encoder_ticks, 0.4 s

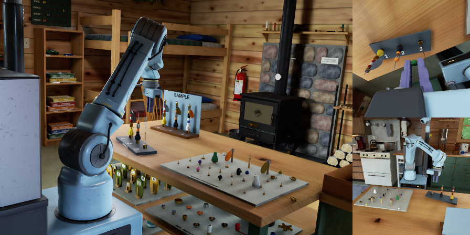R joints -9 34 39 86 -46 81 44, 511 297 171, -1 -1 -100, -27 -96 1, 12. Torso joints 465. Base. Camera -426 -871 432, 67 72 -19, 74 -67 6
1950,2440,2494,3028,1530,2969,2552,12,465,0,0,2048

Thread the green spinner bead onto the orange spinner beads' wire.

1857,2479,2478,2946,1505,3019,2580,9,465,0,0,2048
